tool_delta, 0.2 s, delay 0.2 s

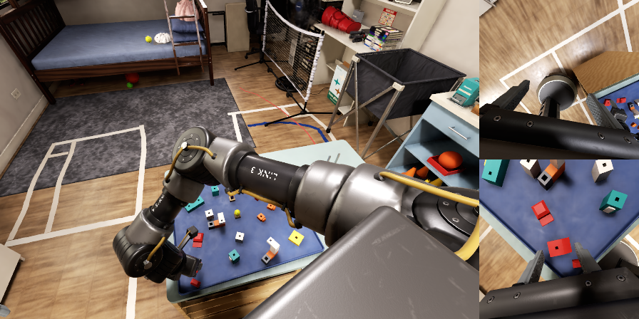R -158 725 254, 11 95 30, 94 0 -33, 59. L -460 479 30, 1 100 0, 47 -1 89, 110. Base. Camera 778, 0 72 70, 100 0 0

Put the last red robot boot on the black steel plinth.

R496500510500500500500 L500500500 B500500500
